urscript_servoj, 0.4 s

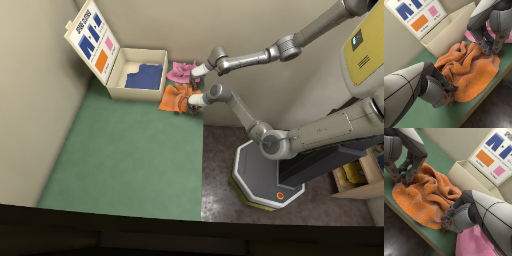R joints 20 13 -29 76 15 -49 10, 658 -155 808, 2 0 -100, 93 36 2, 0, tips 17 42 135, 25 55 136, 5 55 136, -11 52 131. L joints 28 10 -57 71 -7 -58 66, 627 12 809, 2 0 -100, -100 5 -2, 0, tips 17 -41 134, 27 -54 135, 7 -56 136, -11 -51 132. Torso joints 912. Base. Camera 520 609 1654, 10 -49 -87, -97 -25 3
servoj([0.3429, 0.2323, -0.5015, 1.3213, 0.2531, -0.8487, 0.1782]) # right
rq_move(255) # right
set_thumb([0.017, 0.042, 0.135]) # right
set_index([0.025, 0.055, 0.136]) # right
set_middle([0.005, 0.055, 0.136]) # right
set_ring([-0.011, 0.052, 0.131]) # right
servoj([0.4824, 0.1671, -0.9907, 1.2386, -0.1171, -1.0176, 1.1496]) # left
rq_move(255) # left
set_thumb([0.017, -0.041, 0.134]) # left
set_index([0.027, -0.054, 0.135]) # left
set_middle([0.007, -0.056, 0.136]) # left
set_ring([-0.011, -0.051, 0.132]) # left
set_torso([0.912])
set_base([0.000, 0.000, 0.0000])

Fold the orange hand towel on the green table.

servoj([0.3202, 0.2458, -0.4775, 1.4317, 0.2273, -0.8796, 0.2030]) # right
set_thumb([0.022, 0.079, 0.118]) # right
set_index([0.020, 0.035, 0.127]) # right
set_middle([0.005, 0.044, 0.130]) # right
set_ring([-0.011, 0.051, 0.131]) # right
servoj([0.4680, 0.2041, -0.9787, 1.3611, -0.1652, -1.0935, 1.1783]) # left
set_thumb([0.021, -0.074, 0.119]) # left
set_index([0.020, -0.037, 0.127]) # left
set_middle([0.006, -0.046, 0.131]) # left
set_ring([-0.011, -0.052, 0.132]) # left
set_base([0.000, 0.000, 0.0001])
